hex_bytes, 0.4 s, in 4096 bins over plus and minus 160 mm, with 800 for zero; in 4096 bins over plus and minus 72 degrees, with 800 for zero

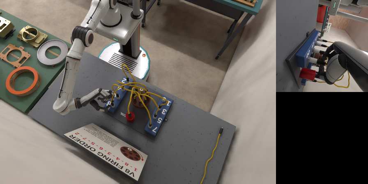R -165 1016 318, 87 37 -34, 41 -13 90, 8, tips 23 46 154, 26 88 157, 9 63 93, -14 59 82, -31 58 74. Base. Camera 1129, -1 93 37, 100 1 0

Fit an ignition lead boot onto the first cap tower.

6F67B041B86C8BA8A0E8A8037ED8068008008008007F486A8027ED85B8097F484A800800800
